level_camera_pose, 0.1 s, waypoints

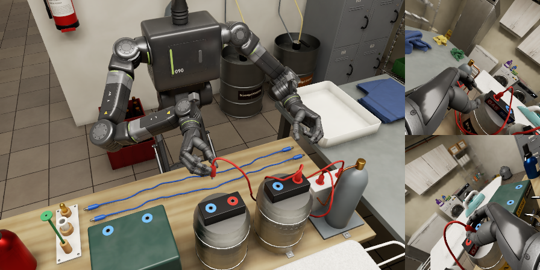R 0 649 591, 70 25 -67, -69 0 -72, 11, tips 14 32 124, 24 58 126, 7 58 126, -10 43 56, -22 42 51. L 309 696 753, -33 31 -89, -93 2 36, 29, tips 15 -24 125, 23 -69 126, 6 -68 126, -10 -40 66, -21 -39 60. Base. Camera 1002, -2 67 75, 100 3 0
R500662398570525433431500428011t500500500i500500500m500500500r500500500l500500500 L577674438467531411407502536029t500500500i500500500m500500500r500500500l500500500 B500500500

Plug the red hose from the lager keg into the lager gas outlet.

R502665390568524431429500430000t502516495i498489496m499492497l501499501 L563670433446534423418500557030
